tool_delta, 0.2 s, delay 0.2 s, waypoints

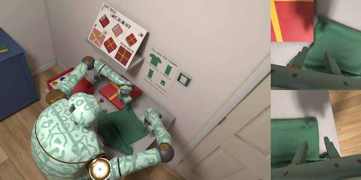R 270 1212 644, 0 100 0, 68 0 -73, 43. L 104 1208 842, 0 100 -1, 59 -1 -81, 46. Base. Camera 2097, 13 77 63, 99 -16 0

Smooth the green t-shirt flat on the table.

R524487503500500505500 L538516503500501493499 B501500499
